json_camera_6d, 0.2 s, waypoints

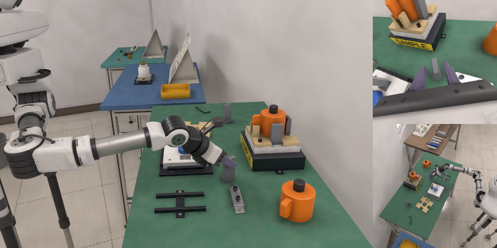R 124 111 929, 69 41 60, 50 34 -80, 42. Base. Camera 559, -4 -91 -41
{"arm": {"position": [0.124, 0.111, 0.929], "rotation": [0.532, -0.846, -0.030, 0.495, 0.340, -0.800], "gripper": 0.042}, "base": [0.000, 0.000, 0.000]}

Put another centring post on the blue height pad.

{"arm": {"position": [0.130, 0.118, 0.937], "rotation": [0.531, -0.847, -0.031, 0.494, 0.339, -0.801], "gripper": 0.042}, "base": [0.000, 0.000, 0.000]}
